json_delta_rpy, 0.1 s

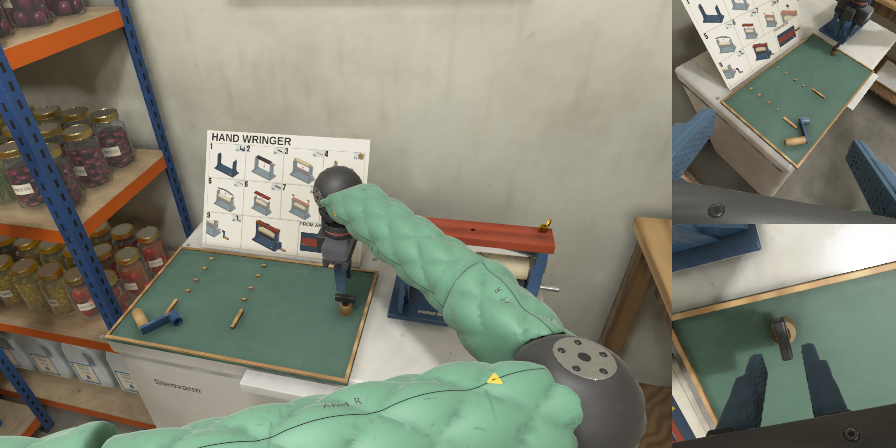R 627 -620 100, 0 0 -100, -94 35 0, 30. L 693 -11 383, 18 -79 -59, -98 -19 -4, 110. Base. Camera -76 -567 735, 82 -5 -58, -10 -99 -6

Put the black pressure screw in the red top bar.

{"right": {"position": {"x": 0.4, "y": -0.7, "z": -12.1}, "rotation": {"roll": 0.1, "pitch": 0.1, "yaw": -0.2}}, "left": {"position": {"x": 0.3, "y": -0.4, "z": -0.2}}}
